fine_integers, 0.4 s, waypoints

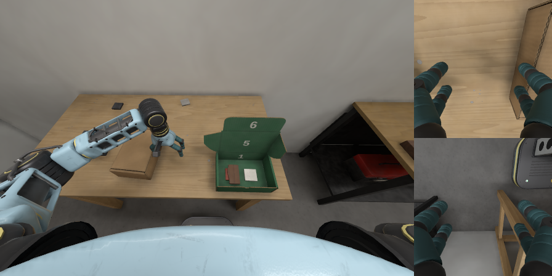R 53 -519 975, 0 0 -100, 2 100 0, 92, tips 19 -54 131, 19 54 131, -19 54 131, -19 -54 131. L 411 159 975, 0 0 -100, 8 100 0, 92, tips 18 54 131, 19 -54 131, -19 -54 131, -19 54 131. Base. Head 0 56. Camera 122 -2 1494, 56 0 -83, 0 -100 0
5285,-51929,97518,-322,-31403,-60,9204,1852,-5427,13104,1857,5397,13113,-1857,5412,13133,-1857,-5414,13116,41063,15897,97454,-1315,-31364,-43,9189,1835,5419,13090,1857,-5390,13107,-1857,-5408,13128,-1857,5444,13136,0,0,0,-15,9783

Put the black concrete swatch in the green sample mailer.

5309,-51937,97517,-322,-31398,-51,9196,1853,-5456,13071,1857,5456,13092,-1857,5500,13093,-1857,-5445,13110,41089,15888,97447,-1315,-31359,-34,9232,1840,5464,13045,1857,-5468,13078,-1857,-5465,13108,-1857,5514,13092,6647,10506,-53,-31,9756
